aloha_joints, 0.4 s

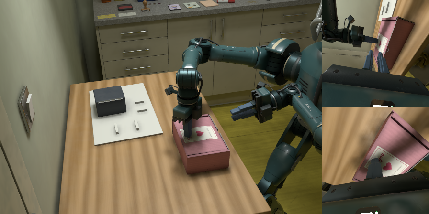R joints 104 42 -95 82 -80 97 116, 526 -242 86, 0 -1 -100, -97 -25 0, 0. L joints 84 -1 -91 123 8 -94 -2, 381 -161 130, 84 -49 -24, -21 12 -97, 14. Torso joints 273. Base. Camera 1157 391 760, -54 -65 -54, -75 66 -5
[1.465, -0.022, -1.580, 2.140, 0.144, -1.637, -0.031, 0.13, 1.822, 0.725, -1.655, 1.432, -1.399, 1.685, 2.025, 0.00, 0.273, 0.000, 0.000, 0.000]

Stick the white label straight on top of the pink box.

[1.480, -0.030, -1.542, 2.217, 0.177, -1.727, -0.040, 0.13, 1.843, 0.741, -1.639, 1.503, -1.376, 1.708, 2.085, 0.00, 0.273, 0.000, 0.000, 0.000]
